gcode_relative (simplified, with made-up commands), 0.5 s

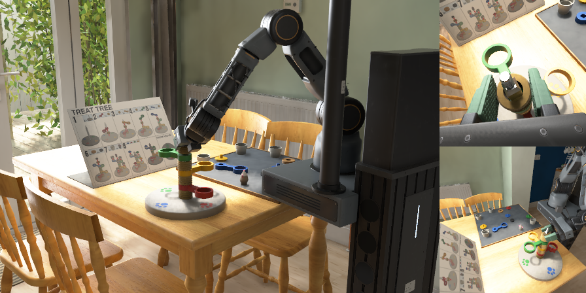R 381 342 209, 85 -17 -49, -20 -98 1, 41. Base. Camera -903 1136 592, 78 -57 -25, -59 -81 0

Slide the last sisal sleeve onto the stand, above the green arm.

G91 G1 X0.1 Y0.1 Z-7.1 A0.0 B0.0 C0.0 S59.0
